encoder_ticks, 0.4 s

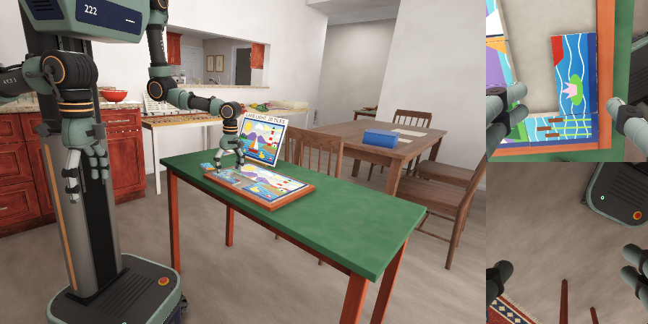R joints -23 13 126 12 -102 -110, 288 -274 184, 0 0 -100, -46 89 0, 103, tips 0 -61 146, 12 60 146, -12 60 146. L joints -4 5 88 5 -84 57, 390 269 64, 0 0 -100, -55 -84 0, 75, tips 0 47 146, 12 -45 147, -12 -45 147. Torso joints 873. Base. Camera 780 -636 422, -32 89 -32, 93 36 5
1781,2197,3481,2189,893,798,103,0,-61,146,12,60,146,-12,60,146,2004,2106,3048,2106,1092,2693,75,0,47,146,12,-45,147,-12,-45,147,873,0,0,2048

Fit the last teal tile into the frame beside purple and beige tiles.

1782,2197,3480,2189,893,798,103,0,-61,146,12,60,146,-12,60,146,1857,2218,3165,2211,1125,2194,106,0,62,146,12,-62,147,-12,-62,147,873,0,0,2048
